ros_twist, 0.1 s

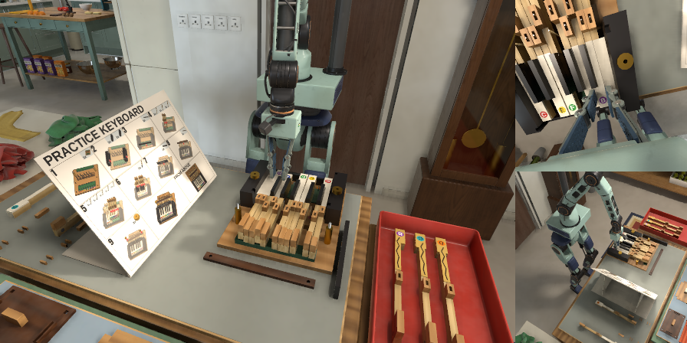R 380 72 73, 2 0 -100, 4 -100 0, 21. Base. Camera 1150 294 579, -79 -30 -54, -35 94 0

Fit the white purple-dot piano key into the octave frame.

twist: {linear: {x: 0.000, y: 0.000, z: 0.000}, angular: {x: 0.00, y: 0.00, z: 0.00}}
gripper: {position: 0.036}
cmd_vel: {linear: {x: 0.000, y: 0.000}, angular: {z: 0.00}}
